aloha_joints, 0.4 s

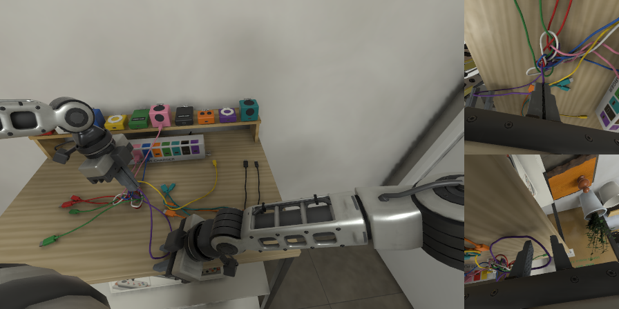R joints 77 -12 -118 90 81 -19 -6, 216 250 34, -25 68 -69, -94 -34 0, 30. L joints 54 99 -73 117 98 -62 -56, 310 404 100, 8 -22 -97, 94 34 0, 2. Torso joints 464. Base. Head 25 42. Camera 116 35 504, 67 31 -67, 42 -91 0
[0.939, 1.735, -1.279, 2.036, 1.719, -1.085, -0.980, 0.02, 1.343, -0.206, -2.061, 1.566, 1.413, -0.336, -0.110, 0.27, 0.464, 0.000, 0.000, 0.000, 0.435, 0.734]

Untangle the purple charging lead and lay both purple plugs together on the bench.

[0.941, 1.736, -1.278, 2.037, 1.720, -1.088, -0.980, 0.00, 1.298, -0.230, -2.042, 1.522, 1.402, -0.363, -0.129, 0.27, 0.463, 0.000, 0.000, 0.000, 0.434, 0.734]
